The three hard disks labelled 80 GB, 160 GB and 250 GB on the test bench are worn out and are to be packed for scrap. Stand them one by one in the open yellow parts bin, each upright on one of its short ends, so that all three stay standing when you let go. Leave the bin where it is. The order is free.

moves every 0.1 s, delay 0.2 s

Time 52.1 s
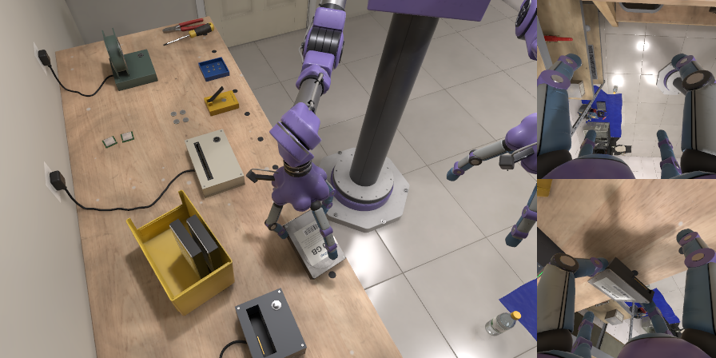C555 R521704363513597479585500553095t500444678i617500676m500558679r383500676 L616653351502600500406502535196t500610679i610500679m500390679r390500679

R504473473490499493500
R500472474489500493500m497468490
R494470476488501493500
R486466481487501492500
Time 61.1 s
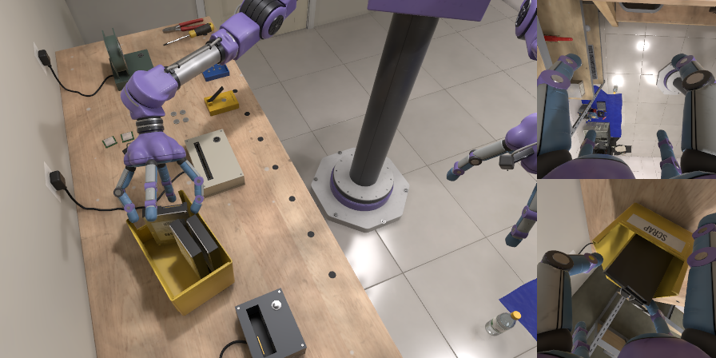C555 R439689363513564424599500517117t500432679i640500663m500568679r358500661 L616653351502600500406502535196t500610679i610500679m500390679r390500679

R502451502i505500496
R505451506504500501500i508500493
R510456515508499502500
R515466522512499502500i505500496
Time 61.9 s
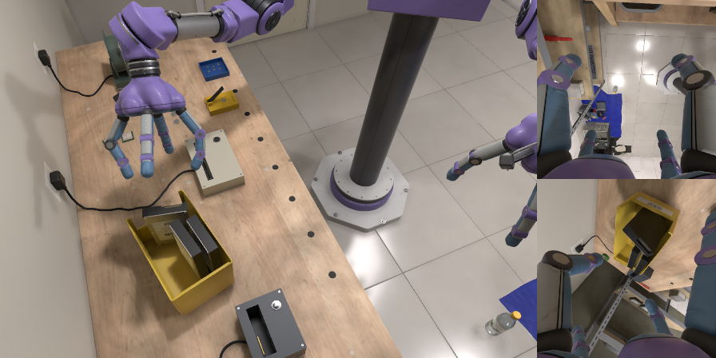C555 R445658372510576435599501516116t500432679i646500657m500568679r354500658 L616653351502600500406502535196t500610679i610500679m500390679r390500679

R516495523514499501500
R513497518511499501500
R509498512508499501500
R505500507506499500500
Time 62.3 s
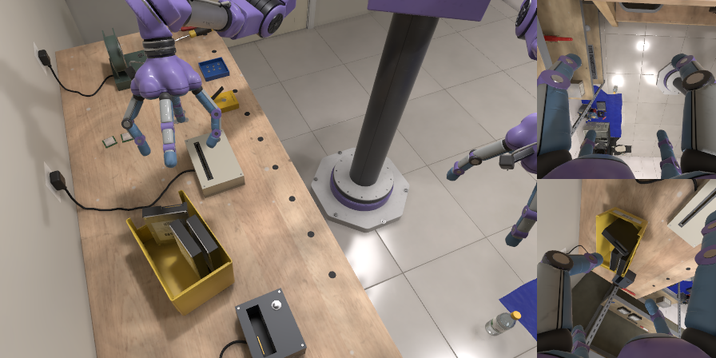C555 R453655385507588454599501516116t500432679i646500657m500568679r354500658 L616653351502600500406502535196t500610679i610500679m500390679r390500679

R503500503
hold
hold
R500501500
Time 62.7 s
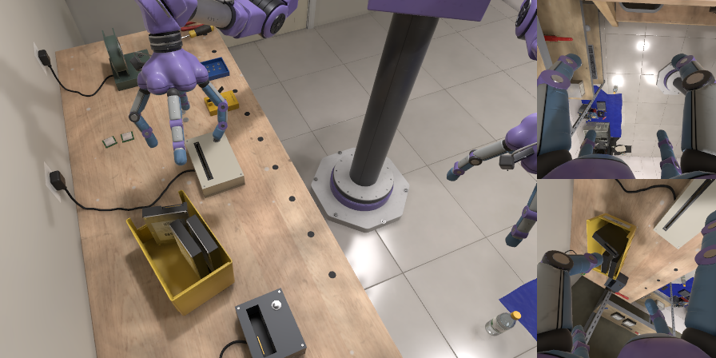C555 R455654388507591460599500517116t500432679i646500657m500568679r354500658 L616653351502600500406502535196t500610679i610500679m500390679r390500679

hold
hold
R500500500
hold
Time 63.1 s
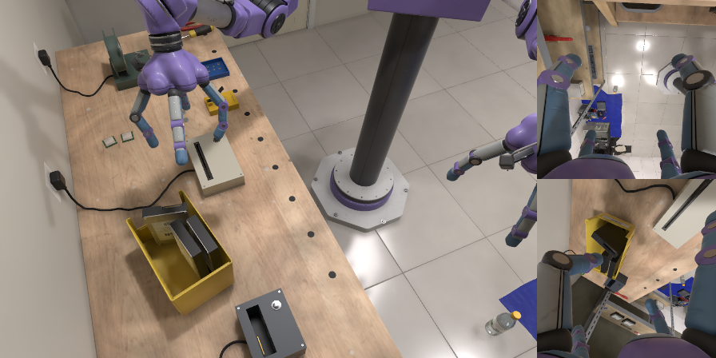C555 R455654388507591460599500517116t500432679i646500657m500568679r354500658 L616653351502600500406502535196t500610679i610500679m500390679r390500679

hold
hold
hold
hold
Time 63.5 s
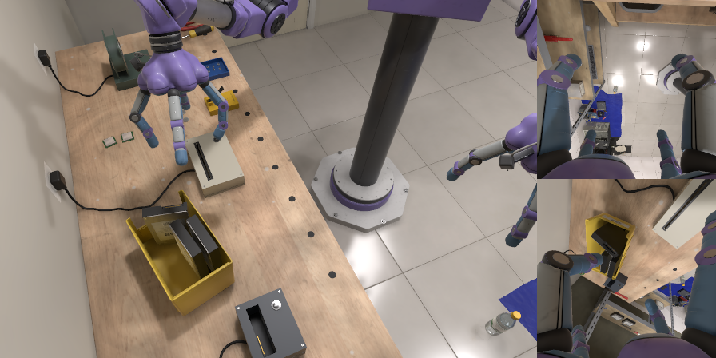C555 R455654388507591460599500517116t500432679i646500657m500568679r354500658 L616653351502600500406502535196t500610679i610500679m500390679r390500679

done
